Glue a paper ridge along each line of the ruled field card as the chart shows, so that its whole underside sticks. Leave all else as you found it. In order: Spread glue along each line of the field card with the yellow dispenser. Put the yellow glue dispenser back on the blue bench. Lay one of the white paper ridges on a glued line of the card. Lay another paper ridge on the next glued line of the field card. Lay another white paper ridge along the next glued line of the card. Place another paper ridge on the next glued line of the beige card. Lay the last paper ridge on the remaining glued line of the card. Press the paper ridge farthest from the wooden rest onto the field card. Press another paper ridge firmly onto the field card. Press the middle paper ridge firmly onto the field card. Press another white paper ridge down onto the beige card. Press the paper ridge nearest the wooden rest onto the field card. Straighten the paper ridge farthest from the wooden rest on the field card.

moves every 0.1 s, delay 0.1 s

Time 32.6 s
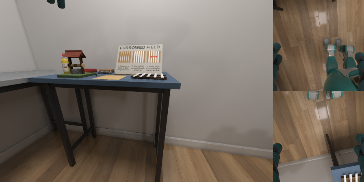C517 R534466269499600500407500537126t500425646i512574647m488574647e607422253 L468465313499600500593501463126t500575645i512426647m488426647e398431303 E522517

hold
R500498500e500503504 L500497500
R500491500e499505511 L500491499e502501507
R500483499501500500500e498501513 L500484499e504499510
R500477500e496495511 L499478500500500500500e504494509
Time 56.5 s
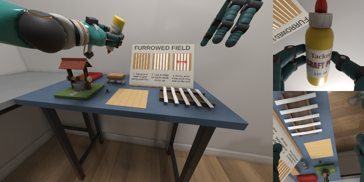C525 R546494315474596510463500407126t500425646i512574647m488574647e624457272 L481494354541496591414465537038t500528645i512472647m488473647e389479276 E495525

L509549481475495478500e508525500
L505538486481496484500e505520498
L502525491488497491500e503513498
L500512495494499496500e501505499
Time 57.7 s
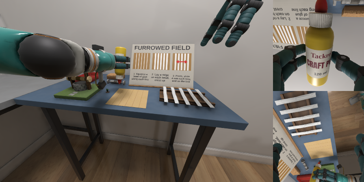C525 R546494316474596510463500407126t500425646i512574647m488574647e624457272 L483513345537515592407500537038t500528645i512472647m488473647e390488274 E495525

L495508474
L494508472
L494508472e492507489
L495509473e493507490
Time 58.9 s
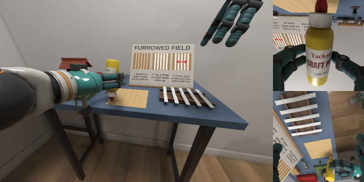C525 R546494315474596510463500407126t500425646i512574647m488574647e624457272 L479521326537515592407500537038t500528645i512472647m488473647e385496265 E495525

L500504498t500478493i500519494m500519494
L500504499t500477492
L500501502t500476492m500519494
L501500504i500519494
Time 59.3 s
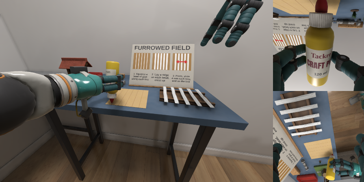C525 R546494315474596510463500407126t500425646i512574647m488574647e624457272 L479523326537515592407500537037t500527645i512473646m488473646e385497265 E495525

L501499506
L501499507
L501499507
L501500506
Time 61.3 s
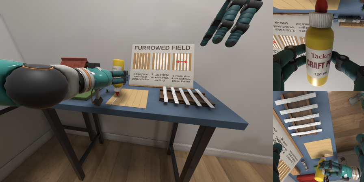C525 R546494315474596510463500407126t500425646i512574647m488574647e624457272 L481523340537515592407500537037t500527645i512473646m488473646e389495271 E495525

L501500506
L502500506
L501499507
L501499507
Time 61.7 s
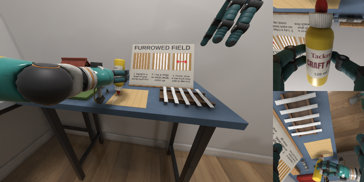C525 R546493316474596510463500407126t500425646i512574647m488574647e624457272 L482522343537515592407500537037t500527645i512473646m488473646e391494272 E495525

L501500506
L501500506
L501500506
L502499506
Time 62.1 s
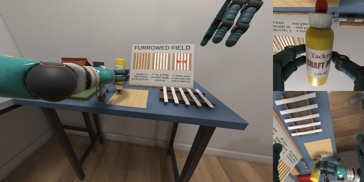C525 R546494316474596510463500407126t500425646i512574647m488574647e624457272 L482522345537515592407500537037t500527645i512473646m488473646e392494273 E495525

L501499507
L501500507
L501500506
L501500506
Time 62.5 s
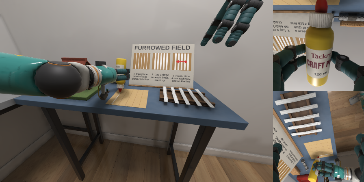C525 R546494316474596510463500407126t500425646i512574647m488574647e624457272 L483522348537515592407500537037t500527645i512473646m488473646e393494274 E495525

L501500507
L501500506
L501499506
L501499507
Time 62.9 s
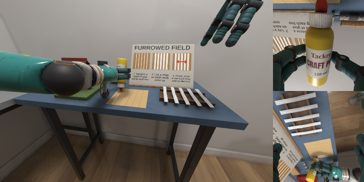C525 R546494316474596510463500407126t500425646i512574647m488574647e624457272 L484523351537515592407500537037t500527645i512473646m488473646e394494274 E495525

L502499507
L502500506
L501500506e503497503
L500500506e503497503
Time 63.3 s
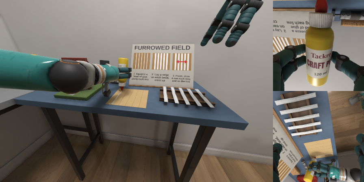C525 R546493316474596510463500407126t500425646i512574647m488574647e624457272 L484523354537515592407500537037t500527645i512473646m488473646e395494276 E495525

L501499506e503498503
L501500506e503500503
L501499507e503499503
L501500507e504499502
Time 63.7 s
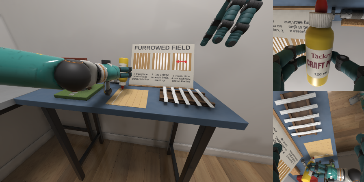C525 R546494316474596510463500407126t500425646i512574647m488574647e624457272 L485523357537515592407500537037t500527645i512473646m488473646e396493277 E495525

L501499506e504499502
L501500506e503500502
L501501506e503500503
L501499504
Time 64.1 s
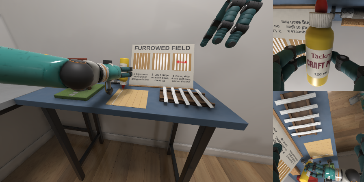C525 R546494316474596510463500407126t500425646i512574647m488574647e624457272 L485523360537515592407500537037t500527645i512473646m488473646e398493278 E495525

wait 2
Lt500479493i500518495m500518494
L500500501t500481494i500516496m500516495
Lt500483496i500514497m500515496
L501499501t500485496i500513497m500513496
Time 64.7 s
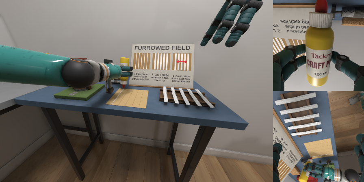C525 R546494316474596510463500407126t500425646i512574647m488574647e624457272 L485523360537515592407500537037t500528645i512473646m488473646e398493278 E495525

L506498500t500485496i500512497
L512498499t500486496i500511497m500512497
L515498498m500511497
L514499498
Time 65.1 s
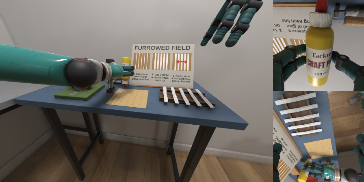C525 R546494316474596510463500407126t500425646i512574647m488574647e624457272 L489522360537515592407500537038t500528645i512473646m488473646e401494280 E495525

L508499499t500487496i500510497
Lt500487497
hold
L500500499500500499500i500510498
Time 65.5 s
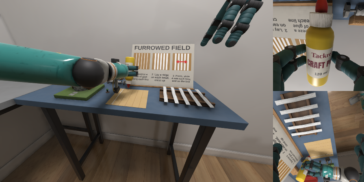C525 R546494316474596510463500407126t500425646i512574647m488574647e624457272 L492522359537515592407499537038t500528645i512473646m488473646e403494280 E495525

hold
hold
L500501500t500484496i500512497m500512497
L500502500t500477492i500518495m500518495
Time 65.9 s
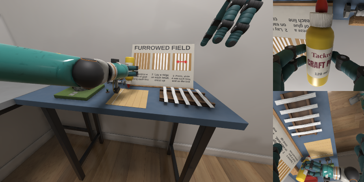C525 R546494316474596510463500407126t500425646i512574647m488574647e624457272 L492522359537515592407500537038t500528645i512473646m488473646e403495280 E495525

L500502498t500476491i500519494m500519494
L500501496t500475491i500520494m500520494
L499500494
L498499492
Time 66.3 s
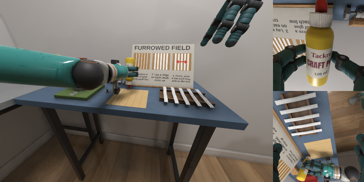C525 R546494315474596510463500407126t500425646i512574647m488574647e624457272 L492523358537515592407500537037t500527645i512473646m488473646e402495280 E495525

L498499491
L499500491
L499500491
L499500491e497497499
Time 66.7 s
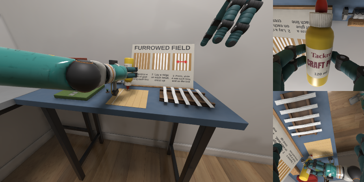C525 R546494316474596510463500407126t500425646i512574647m488574647e624457272 L491523354537515592407500537037t500527645i512473646m488473646e400496278 E495525

L498500491e497497499
L498499491
L498500491
L499499491
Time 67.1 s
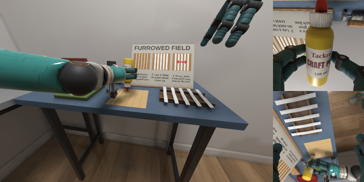C525 R546494316474596510463500407126t500425646i512574647m488574647e624457272 L490523350537515592407500537037t500527645i512473646m488473646e399495277 E495525

L499500491
L498500490
L498500491
L498500491
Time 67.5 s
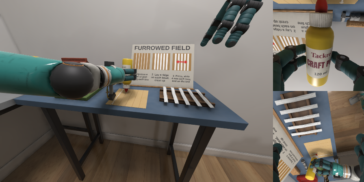C525 R546494315474596510463500407126t500425646i512574647m488574647e624457272 L489523346537515592407500537037t500527645i512473646m488473646e397496276 E495525

L498500491
L499500491
L499500491
L498500491
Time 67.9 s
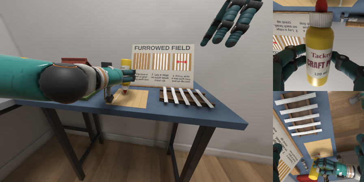C525 R546494315474596510463500407126t500425646i512574647m488574647e624457272 L488523342537515592407501537037t500527645i512473646m488473646e396497274 E495525

L498500491
L499499491
L499499491
L498500491
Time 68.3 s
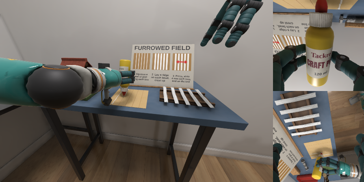C525 R546494315474596510463500407126t500425646i512574647m488574647e624457272 L488522339537515592407501537037t500527645i512473646m488473646e394498273 E495525

L498500491500500501500
L498500491e498498500
L499500491
L499499491
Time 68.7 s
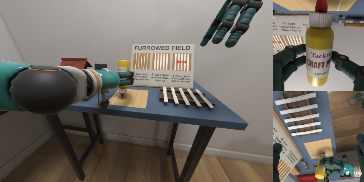C525 R546494315474596510463500407126t500425646i512574647m488574647e624457272 L487523335537515592407500537037t500527645i512473646m488473646e393498272 E495525

L498500491
L498500491
L499500491
L499500491
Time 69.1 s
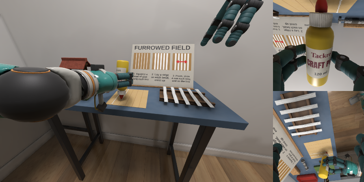C525 R546493316474596510463500407126t500425646i512574647m488574647e624457272 L486522330537515592407500537037t500527645i512473646m488473646e392498271 E495525

L498500491
L498500491
L499500491
L499500492
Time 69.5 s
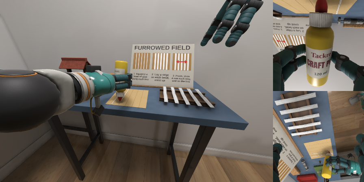C525 R546493316474596510463500407126t500425646i512574647m488574647e624457272 L486522327537515592407500537037t500527645i512473646m488473646e391499269 E495525

L499499495
hold
hold
L500500500
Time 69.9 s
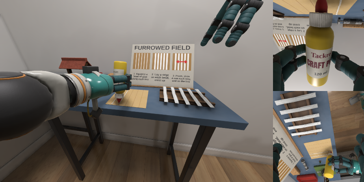C525 R546494316474596510463500407126t500425646i512574647m488574647e624457272 L485522325537515592407500537037t500527645i512473646m488473646e390500269 E495525

Lt500477492i500519495m500518495
L500500498t500480493i500516495m500516495
Lt500482494i500515496m500515496
L500499498t500483495i500514496m500514497
L500499498t500484496i500513497m500513497
L505499497t500485496i500512497m500512497
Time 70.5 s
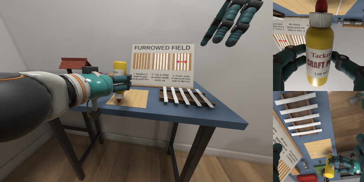C525 R546494316474596510463500407126t500425646i512574647m488574647e624457272 L485522324537515592407500537038t500528645i512473647m488473646e390500269 E495525

L511499497e511503507
L515498497t500486496
L515498497i500511497m500511497
hold
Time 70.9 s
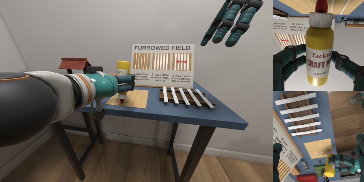C525 R546494316474596510463500407126t500425646i512574647m488574647e624457272 L490522323537515592407500537038t500528645i512473647m488473646e395502271 E495525

L503499500
L500500500
L500500500
Lt500483495i500513497m500513497
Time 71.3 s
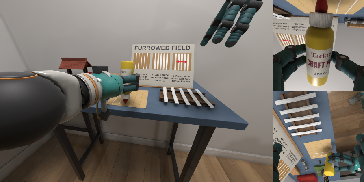C525 R546494316474596510463500407126t500425646i512574647m488574647e624457272 L491522323537515592407500537038t500528645i512473647m488473646e396503272 E495525

L500501500t500476491i500519494m500519494
L500502500t500475491i500520494
L500502501m500520494
L500500503
L501499506
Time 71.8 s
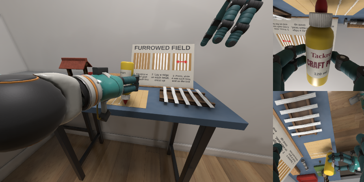C525 R546494316474596510463500407126t500425646i512574647m488574647e624457272 L491523323537515592407500537037t500527645i512473647m488473646e396503271 E495525

L502499508
L502500509
L501500509
L502499509
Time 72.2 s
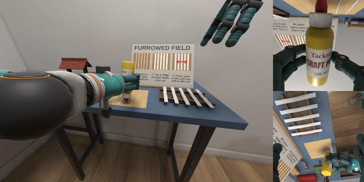C525 R546494316474596510463500407126t500425646i512574647m488574647e624457272 L492522327537515592407500537037t500527645i512473647m488473646e397502273 E495525

L502500509
L502500509
L501500509e503496504
L501499509e503495504
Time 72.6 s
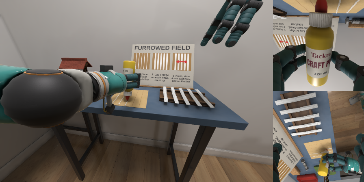C525 R546494316474596510463500407126t500425646i512574647m488574647e624457272 L493522331537515592407500537037t500527645i512473647m488473646e398501274 E495525

L501500508e503497503
L502500508e503498503
L502500509e503498503
L502499509e503498503
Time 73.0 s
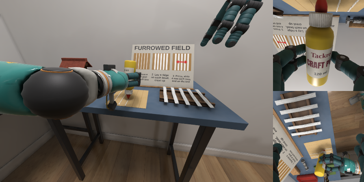C525 R546494316474596510463500407126t500425646i512574647m488574647e624457272 L494523335537515592407500537037t500527645i512473647m488473646e399500275 E495525

L501500509e503498503
L501499509
L502499509
L502500509
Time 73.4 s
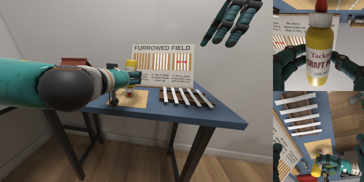C525 R546494315474596510463500407126t500425646i512574647m488574647e624457272 L494522338537515592407500537037t500527645i512473647m488473646e400499276 E495525

L502500509
L501500509
L501499508
L501499509
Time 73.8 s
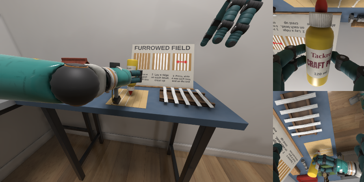C525 R546494315474596510463500407126t500425646i512574647m488574647e624457272 L495523342537515592407500537037t500527645i512473647m488473646e401499277 E495525

L502500509
L502500509
L502500509
L502500509
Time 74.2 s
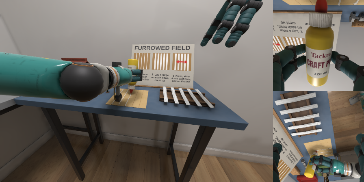C525 R546494316474596510463500407126t500425646i512574647m488574647e624457272 L496522346537515592407500537037t500527645i512473647m488473646e403498278 E495525

L502500508
L501499508
L501499509e503496504
L502500509500500499500e504496504
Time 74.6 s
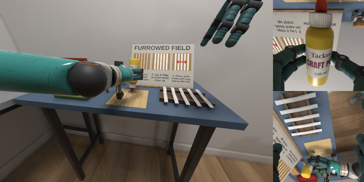C525 R546494315474596510463500407126t500425646i512574647m488574647e624457272 L497522351537515592407500537037t500527645i512473647m488473646e404498280 E495525

L502500509
L501499509
L501500509
L502500509
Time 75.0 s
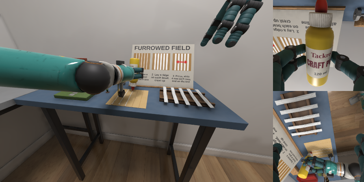C525 R546494315474596510463500407126t500425646i512574647m488574647e624457272 L497523355537515592407500537037t500527645i512473647m488473646e406497281 E495525

L502500508
L501499505
hold
hold
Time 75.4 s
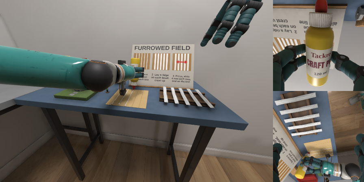C525 R546494315474596510463500407126t500425646i512574647m488574647e624457272 L498523357537515592407500537037t500527645i512473647m488473646e407497281 E495525

hold
L500500501t500478493i500518495m500517495
L500500502t500481494i500516496m500516496
L501499502t500482494i500515496m500514496
L502498501t500484495i500514496
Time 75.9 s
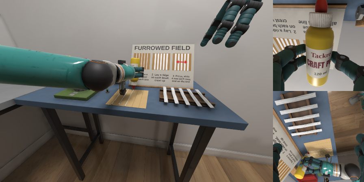C525 R546494315474596510463500407126t500425646i512574647m488574647e624457272 L498523358537515592407500537037t500528645i512473647m488473646e407497282 E495525

L506499500i500513497m500513497
L511499499t500485496m500512497
L515498498i500512497
L514498497t500486496
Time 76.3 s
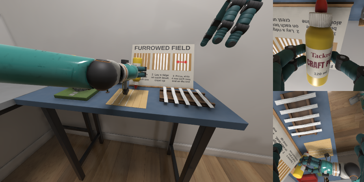C525 R546494316474596510463500407126t500425646i512574647m488574647e624457272 L502522357537515592407500537038t500528645i512473647m488473647e411497283 E495525

L509499498m500511497
hold
hold
hold
L500501500t500480493i500517495m500516495
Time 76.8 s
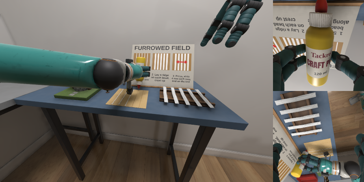C525 R546494315474596510463500407126t500425646i512574647m488574647e624457272 L504522357537515592407500537038t500528645i512473647m488473647e413498283 E495525

L499502499t500475491i500520494m500520494
L499502498
L499501497
L499500494
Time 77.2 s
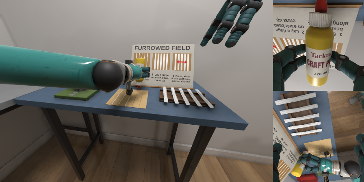C525 R546494315474596510463500407126t500425646i512574647m488574647e624457272 L504523356537515592407500537037t500527645i512473647m488473646e412499283 E495525

L499499491
L498499490
L498500491e497498500
L498500491
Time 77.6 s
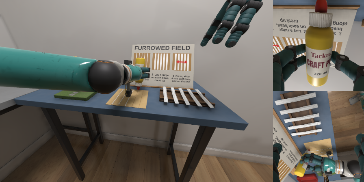C525 R546494315474596510463500407126t500425646i512574647m488574647e624457272 L503523352537515592407500537037t500527645i512473647m488473646e411499282 E495525

L499499490
L498500490
L498500490
L498500491
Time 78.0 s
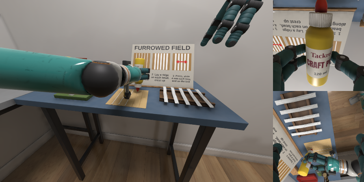C525 R546494315474596510463500407126t500425646i512574647m488574647e624457272 L502522348537515592407500537037t500527645i512473647m488473646e409499281 E495525

L498500491
L499500491
L499500490
L498500490
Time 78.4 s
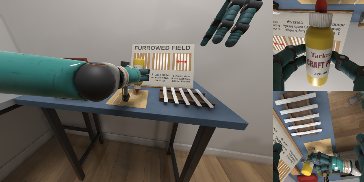C525 R546494316474596510463500407126t500425646i512574647m488574647e624457272 L502522344537515592407500537037t500527645i512473647m488473646e408500280 E495525

L498500490
L498500491
L499500491
L499499491
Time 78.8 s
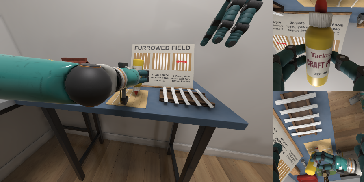C525 R546494316474596510463500407126t500425646i512574647m488574647e624457272 L501522339537515592407500537037t500527645i512473647m488473646e406501279 E495525

L499499490
L498500490
L498500490e498499499
L498500491
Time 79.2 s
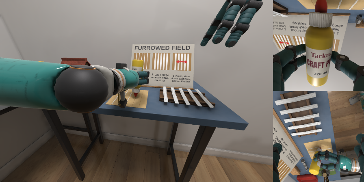C525 R546494315474596510463500407126t500425646i512574647m488574647e624457272 L500522335537515592407500537037t500527645i512473647m488473646e405502278 E495525

L498499491
L498501490500500501500
L498500490
L499499490
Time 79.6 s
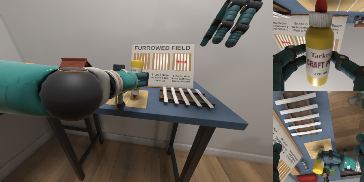C525 R546494315474596510463500407126t500425646i512574647m488574647e624457272 L499523331536515592407500537037t500527645i512473647m488473646e404502277 E495525

L499499491
L499500491
L498500490
L498500490
